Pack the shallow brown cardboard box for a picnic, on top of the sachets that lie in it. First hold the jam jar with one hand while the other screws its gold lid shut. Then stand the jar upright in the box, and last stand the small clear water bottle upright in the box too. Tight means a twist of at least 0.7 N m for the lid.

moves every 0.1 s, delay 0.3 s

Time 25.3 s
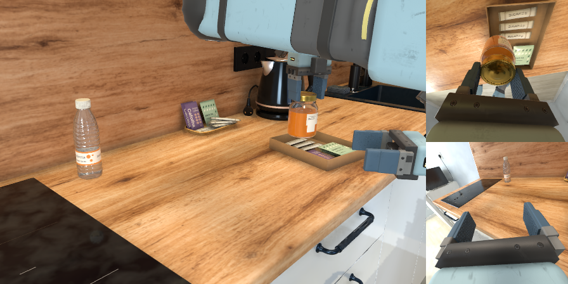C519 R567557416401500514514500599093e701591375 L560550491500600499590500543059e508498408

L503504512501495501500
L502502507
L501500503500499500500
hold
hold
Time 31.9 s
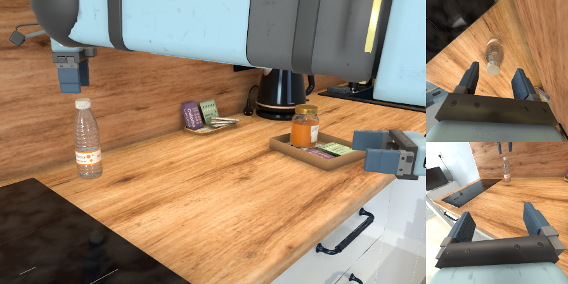C519 R567557415401500514514500599093e701592375 L428539455500600500493500600064e465496362

hold
hold
hold
hold
hold
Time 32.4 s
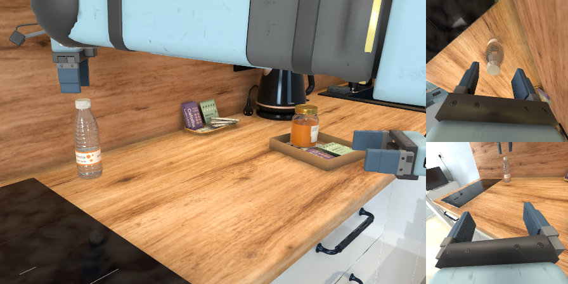C519 R567557415401500514514500599093e701592375 L428539455500600500493500600064e465496362

hold
L501501500
L503502499
L506504498
L508507497
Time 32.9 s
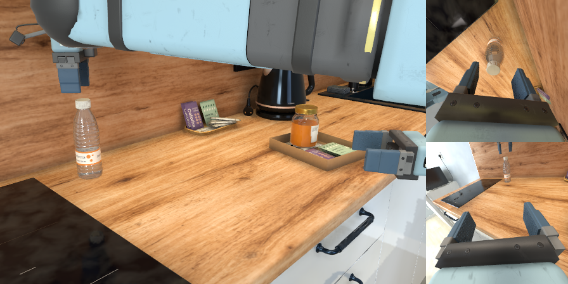C519 R567557415401500514514500599093e701592375 L428539455500600500493500600064e465496362

L507510498
L506512499e498500498
L504514500
L501514499
L500512499
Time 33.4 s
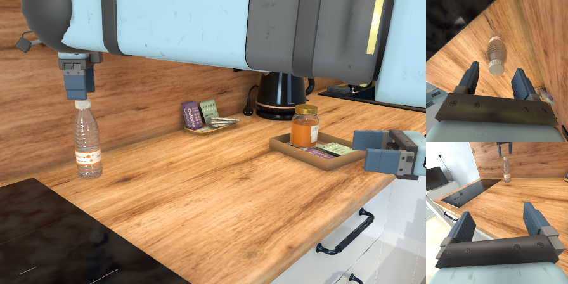C519 R567557415401500514514500599093e701592375 L432543454500600500493500600064e464497359

L499507500
L500503500
hold
L500500500500499500460
L500500500500499500460
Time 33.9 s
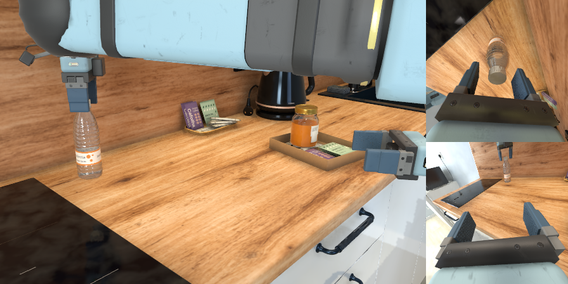C519 R567557416401500514514500599093e701591375 L432549453500600500493500600064e464498358

L500500500500500500460
L500500500500500500460
L500500500500500500470
hold
hold
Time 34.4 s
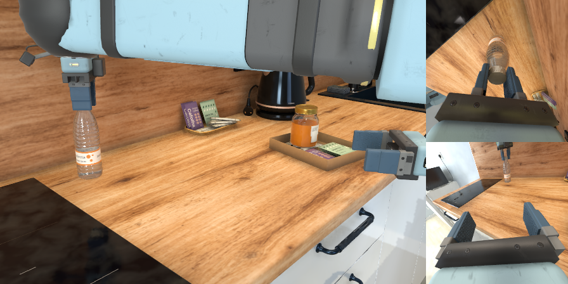C519 R567557416401500514514500599093e701591375 L432549453500600500492500600030e464498358

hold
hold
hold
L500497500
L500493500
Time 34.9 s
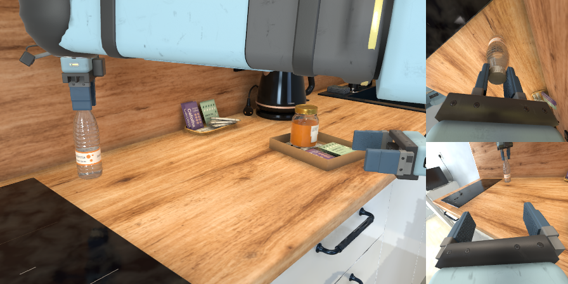C519 R567557415401500514514500599093e701591375 L432549453500600500492500600030e464498358

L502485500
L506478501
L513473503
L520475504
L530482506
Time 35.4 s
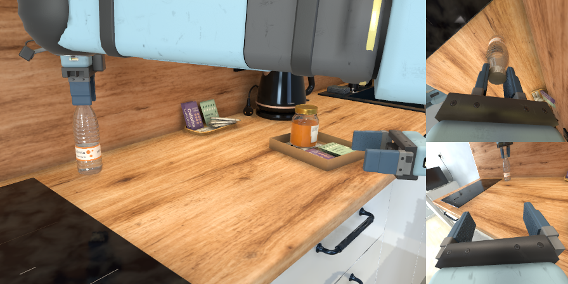C519 R567557416401500514514500599093e701591375 L433545454500600500492500600030e464498358

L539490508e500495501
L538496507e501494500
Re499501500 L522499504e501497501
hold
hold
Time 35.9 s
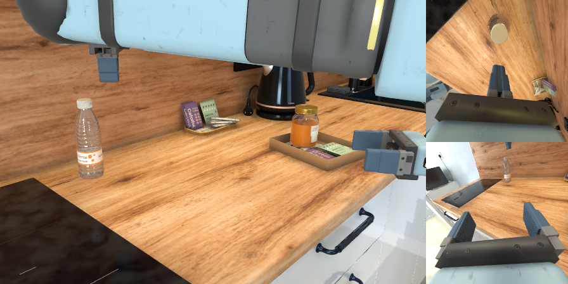C519 R567557415401500514514500599093e701591375 L448535457499600500492500600000e464495358

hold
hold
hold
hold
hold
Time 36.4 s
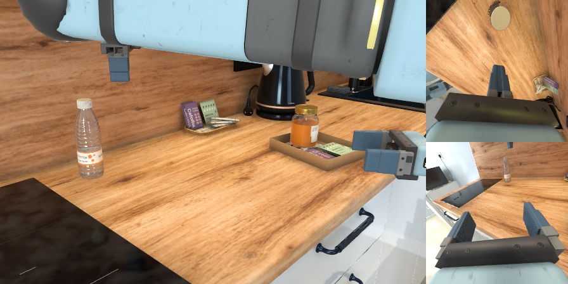C519 R567557416401500514514500599093e701591375 L452535457500600500492500600000e464494358

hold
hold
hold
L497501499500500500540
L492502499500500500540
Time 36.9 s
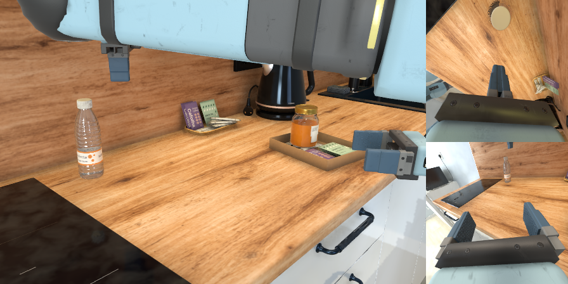C519 R567557415401500514514500599093e701591375 L451535457500600500492500600000e464494358

L485503497500500500540
L479504496500500500540
L471506494500500500524
L467507494
L470506494
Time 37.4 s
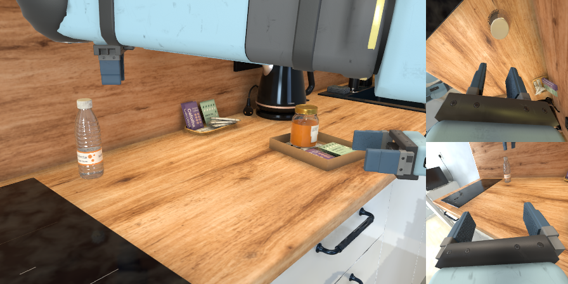C519 R567557416401500514514500599093e701591375 L447536456500600500492500600050e464494358

L476504495
L483503497500500500500
L490502499
L496500500
hold
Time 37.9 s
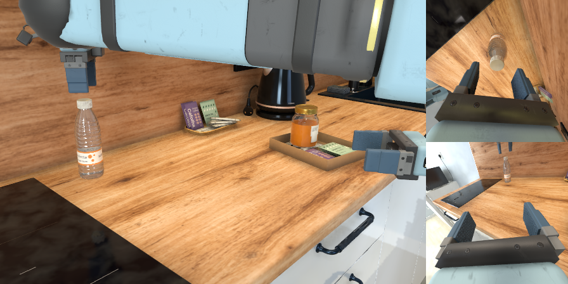C519 R567557415401500514514500599093e701591375 L431539453500600500492500600064e464496358

L500500500
hold
hold
hold
hold
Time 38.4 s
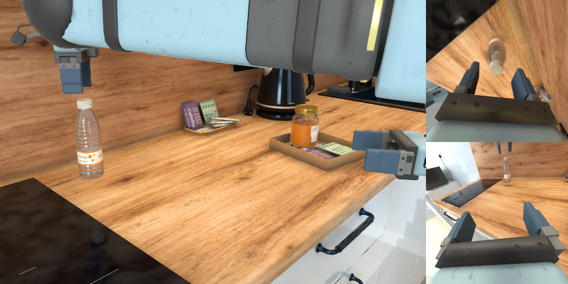C519 R567557415401500514514500599093e701591375 L430539453500600500492500600064e464496359

hold
hold
hold
hold
hold
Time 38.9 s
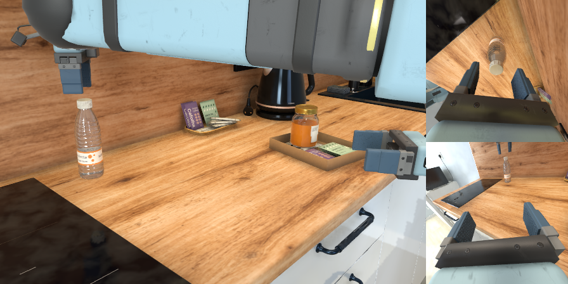C519 R567557415401500514514500599093e701591375 L430539453500600500492500600064e464496359

hold
hold
hold
L501501500
L503502500
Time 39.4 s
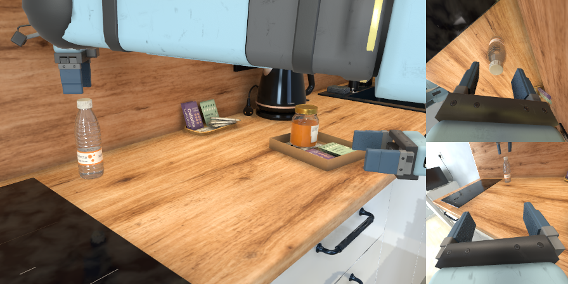C519 R567557415401500514514500599093e701591375 L430539453500600500492500600064e464496359

L505504500
L506507500
L506510501e500499497
L505513500
L503514500
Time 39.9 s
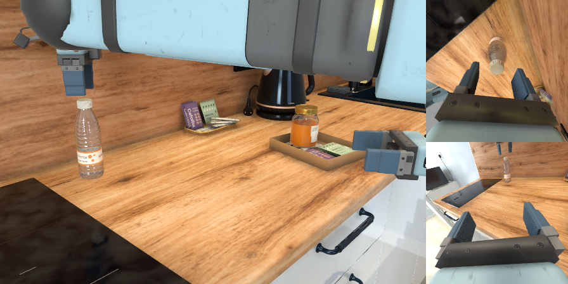C519 R567557415401500514514500599093e701591375 L432541453500600500492500600064e464497358

L501514500
L500511500
L500507500
L500503500
hold
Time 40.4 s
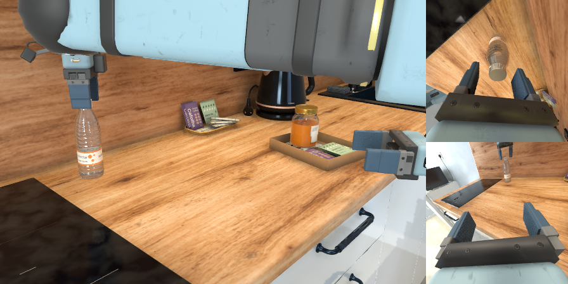C519 R567557415401500514514500599093e701592375 L433548453500600500492500600064e464498358

hold
L500500500500500500460
L500500500500500500460
L500500500500500500460
L500500500500500500460
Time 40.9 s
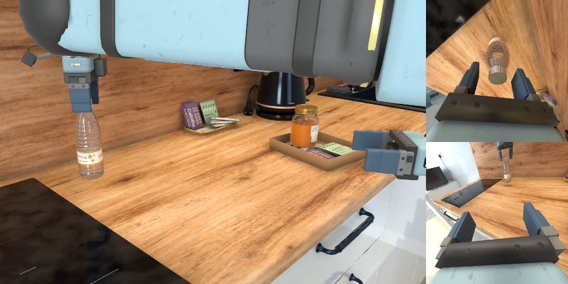C519 R567557415401500514514500599093e701592375 L433549453500600500492500600064e464498358

L500500500500500500469
hold
hold
hold
hold
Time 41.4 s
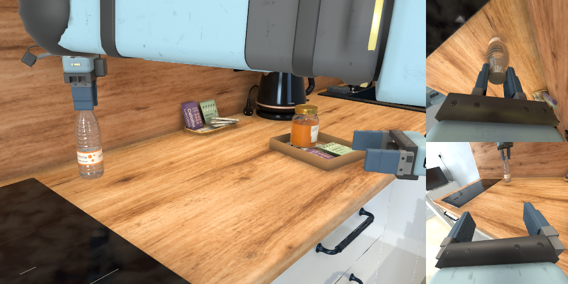C519 R567557415401500514514500599093e701592375 L433549453500600500492500600030e464498358

hold
hold
hold
L500497500
L500493500
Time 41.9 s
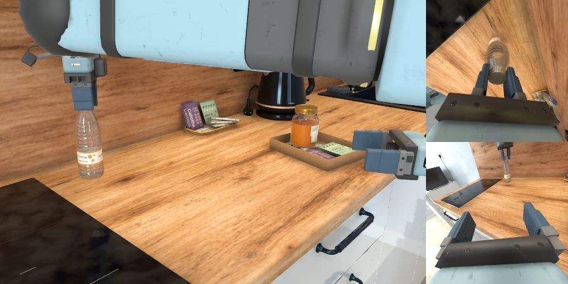C519 R567557415401500514514500599093e701592375 L433549453500600500492500600030e464498358

L502485500
L506478501
L513473503
L520474504
L530480506
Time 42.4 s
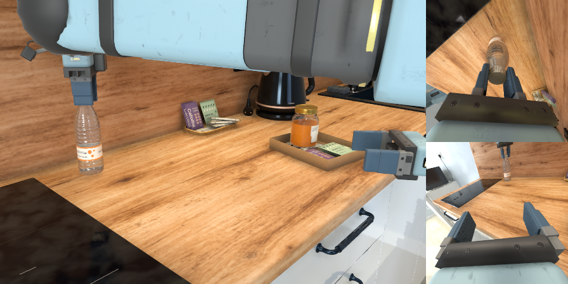C519 R567557416401500514514500599093e701592375 L434545454500600500492500600030e464498358

L539488507e500494500
L547493509e501494502
L552497510
L554499510
L554499510
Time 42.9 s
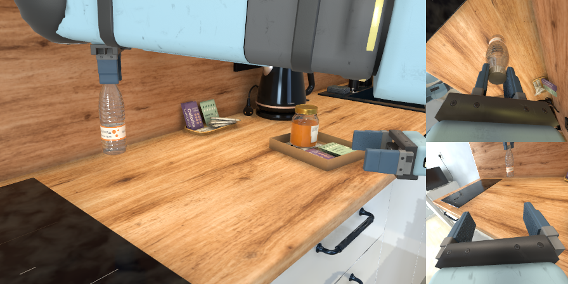C519 R567557416401500514514500599093e701591375 L449535457500600500492500600030e464494357

L554500510e506497513
L554499510e507496515
L554498510e509496518
L554499510e510498519
L554499510e512498522
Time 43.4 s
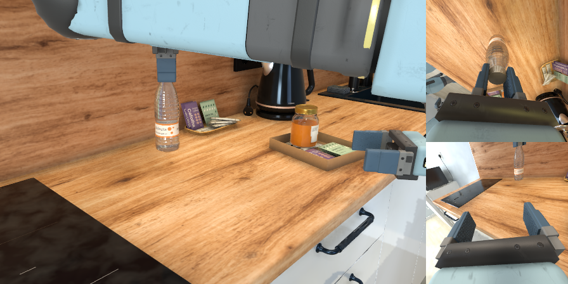C519 R567557416401500514514500599093e701591375 L479535462500600500492500600030e466493362

L553499510e513497522
L554499510e515496523
L554499510e517496525
L554499510e519496526
L554499510
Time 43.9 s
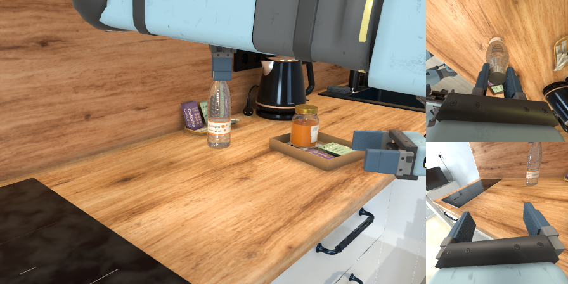C519 R567557416401500514514500599093e701591375 L512535468500600500492500600030e474491375

L554499510
L554499510
L553498510e527495527
L553498510e529496527
L551499510e531498527
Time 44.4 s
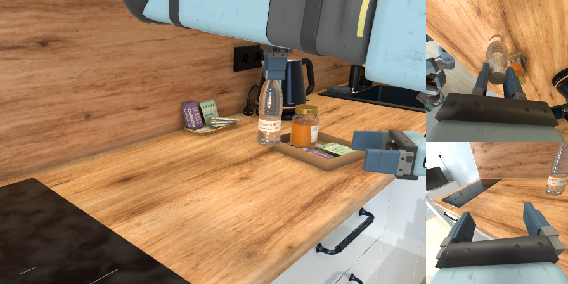C519 R567557416401500514514500599093e701591375 L539535473500600500492500600030e483491387

L547500512e531497524
L541501514
L536501515
L531502516
L525503517
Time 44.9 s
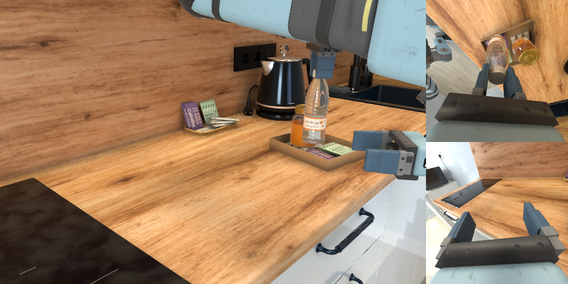C519 R567558416401500514514500599093e701591375 L566535479500600500492500600030e499489402

L520503516
L515501513
L510500508
L506500504
hold
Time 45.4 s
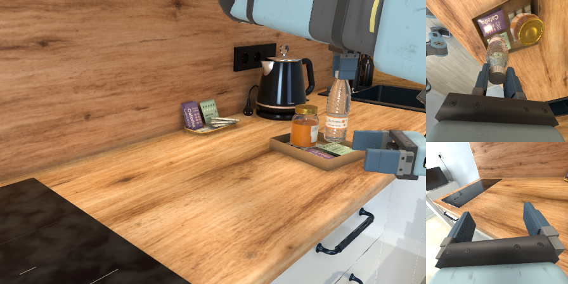C519 R567557416401500514514500599093e701592375 L581537488500600500492500600030e515491411

hold
hold
hold
hold
hold
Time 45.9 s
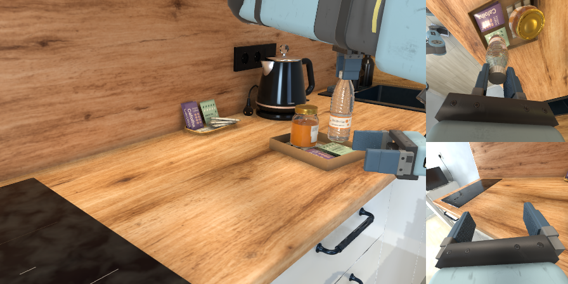C519 R567557416401500514514500599093e701592375 L583538489500600500492500600030e519491413

hold
hold
hold
hold
hold
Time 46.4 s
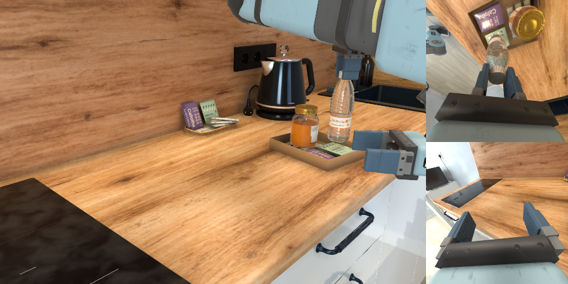C519 R567557416401500514514500599093e701592375 L583538489500600500492500600030e518491413

hold
hold
L500500500e500498500
L500502500e500499500
L500506500e501502501
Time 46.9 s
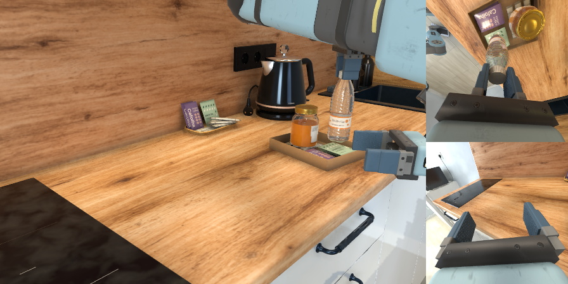C519 R567557416401500514514500599093e701592375 L583538489500600500492500600030e518491413

L500509500e500503500
L500509500e500502500
L500508499
L500506499
L500504500
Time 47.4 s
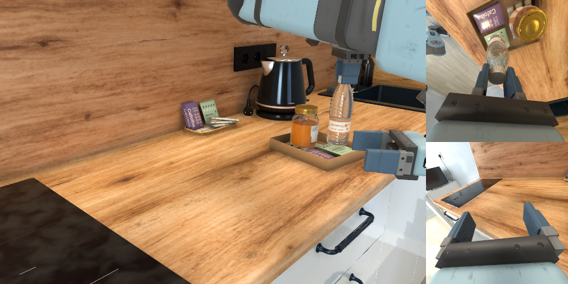C519 R567557416401500514514500599093e701591375 L583541490500600500492500600030e519492413

hold
hold
hold
hold
hold
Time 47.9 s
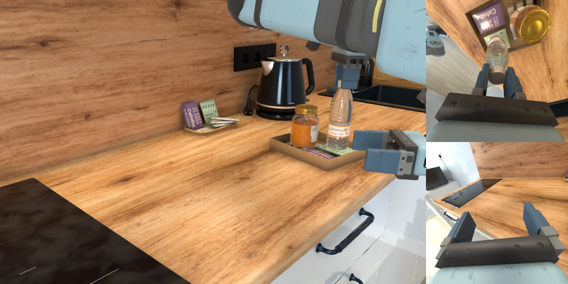C519 R567557415401500514514500599093e701591375 L583543489500600500492500600030e518493413

hold
L500502500500500500534
hold
hold
L500502500
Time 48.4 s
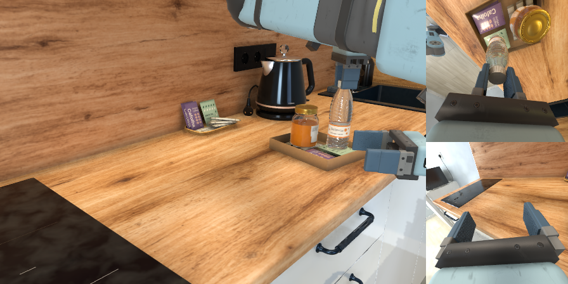C519 R567557415401500514514500599093e701592375 L583543489500600500492500600030e518493413

hold
hold
hold
L500496500
L500491500
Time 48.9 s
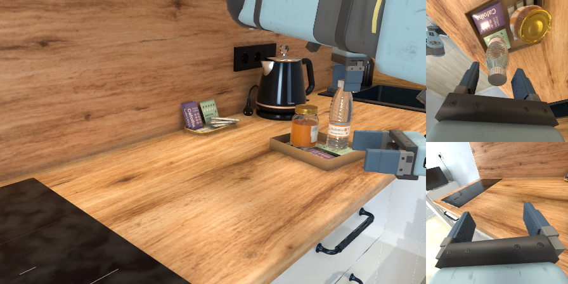C519 R567557415401500514514500599093e701592375 L583544489500600500492500600064e518493413

L500483499
L500476497
L499474489
L497476479
L495479468e476487486
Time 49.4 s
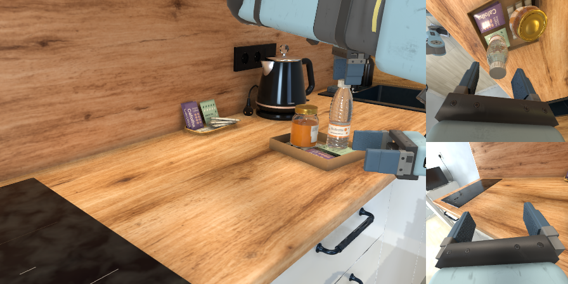C519 R567557416401500514514500599093e701592375 L583538489500600500492500600064e518492413

L494483459e472488483
L495487457e473489482
L496490461e477494484
L497492472e484498489
L498496483e491497493
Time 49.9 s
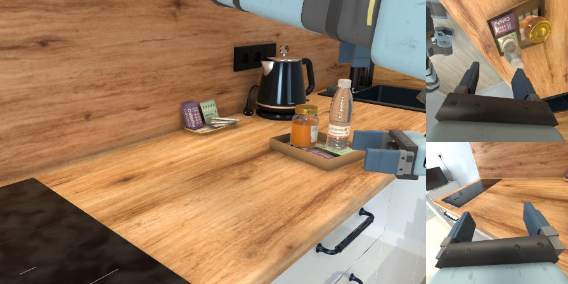C519 R567557415401500514514500599093e701591375 L581527473500600501492499600064e508485407

L499499492e496499497
Le499500499
L500500500
hold
hold
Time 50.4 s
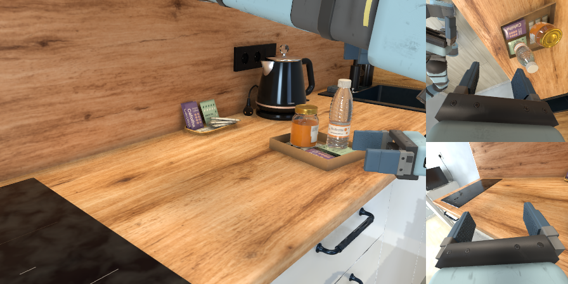C519 R567557415401500514514500599093e701591375 L580524462500600500492500600064e500483401

hold
hold
hold
hold
hold
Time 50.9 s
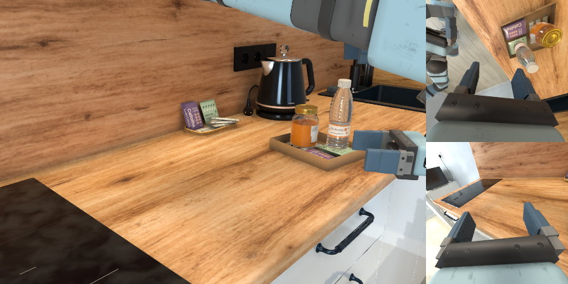C519 R567557415401500514514500599093e701592375 L580524462500600500492500600064e500483401

hold
hold
hold
hold
hold
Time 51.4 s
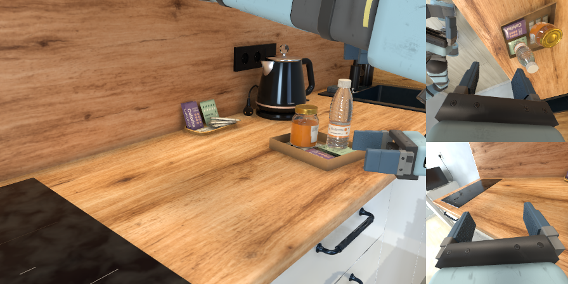C519 R567557415401500514514500599093e701592375 L580524462500600500492500600064e500483401

hold
hold
hold
hold
hold
